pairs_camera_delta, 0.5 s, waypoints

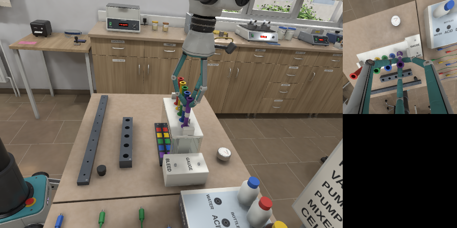R 54 -37 601, -10 84 54, -59 38 -71, 10, tips 0 -11 199, 11 6 199, -10 6 199. Base. Camera 526, 10 -83 -55

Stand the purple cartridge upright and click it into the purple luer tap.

position x=+0 y=+1 z=-1 rotation rx=-0.1 ry=+0.0 rz=+0.1 grip=+12 thumb thumb_x=+0 thumb_y=-9 thumb_z=+0 index index_x=+7 index_y=+4 index_z=+0 middle middle_x=-8 middle_y=+5 middle_z=+0 | base forward=+0 left=+0 turn_left=+0.0
